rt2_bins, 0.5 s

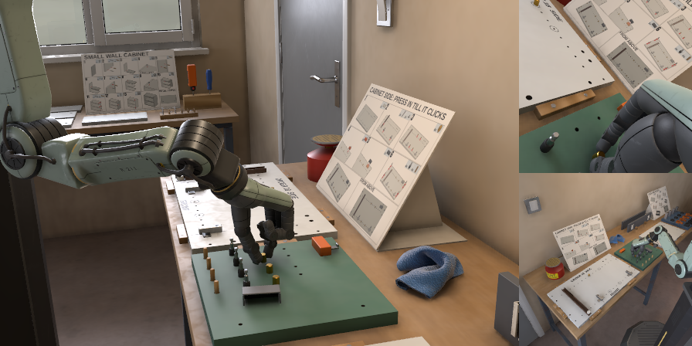R 477 189 21, 2 6 -100, 31 95 6, 0, tips 19 41 148, 22 67 150, 8 52 86, -13 48 76. Base. Camera 1021 -616 457, -54 79 -28, 83 55 -4

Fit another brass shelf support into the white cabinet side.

0 128 128 143 128 128 128 254 128 129 128 128 128 128 128 128 122 128 129 124 128 128 128
